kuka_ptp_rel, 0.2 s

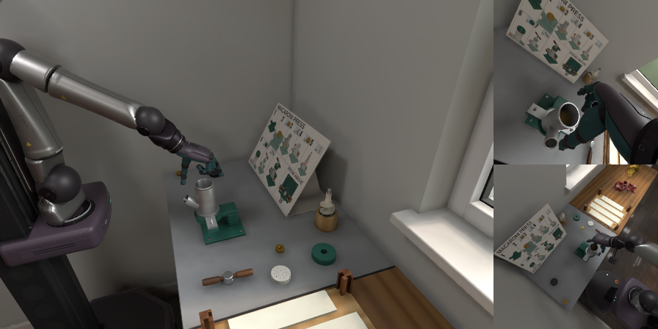R joints 21 0 3 118 24 28 -37, 470 -83 207, 1 0 -100, 100 0 1, 71, tips 15 -11 123, 17 105 124, 6 45 79, -10 40 66, -21 39 59. Torso joints 613. Base. Camera 403 -882 700, 22 84 -50, 96 -28 -5

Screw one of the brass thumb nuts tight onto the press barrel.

GRIP(71.6)
SET_index({index_x -1.6, index_y 0.1, index_z 0.1})
